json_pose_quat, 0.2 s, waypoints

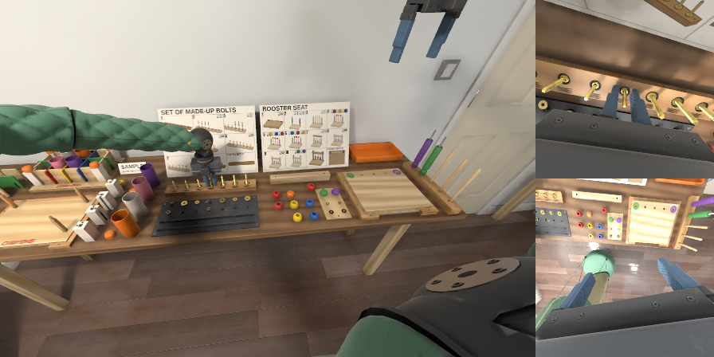R 490 -556 524, 0 0 -100, 0 -100 0, 110. L 819 -75 30, 0 0 -100, -30 -95 0, 21. Base. Camera 139 -40 619, 69 -30 -66, -40 -92 0
{"right": {"position": [0.490, -0.556, 0.524], "rotation": [0.001, -1.000, 0.000, 0.001], "gripper": 0.110}, "left": {"position": [0.819, -0.075, 0.030], "rotation": [0.001, -0.988, 0.153, 0.000], "gripper": 0.021}, "base": [0.000, 0.000, 0.000]}

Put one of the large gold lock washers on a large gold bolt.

{"left": {"position": [0.815, -0.074, 0.032]}}
